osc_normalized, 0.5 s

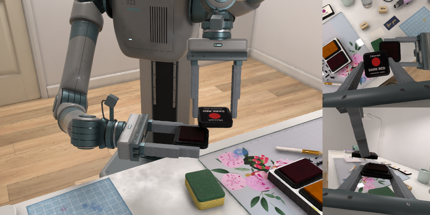R 588 288 123, -17 98 0, 98 17 -1, 76. L 537 319 176, 33 10 -94, 30 -95 0, 76. Camera 1213 421 565, -83 -28 -49, -32 95 0

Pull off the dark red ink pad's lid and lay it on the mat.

[0.000, -0.001, 0.000, 0.000, 0.000, 0.000, -0.03, -0.289, 0.227, -0.513, 0.007, 0.007, 0.203, -0.03]
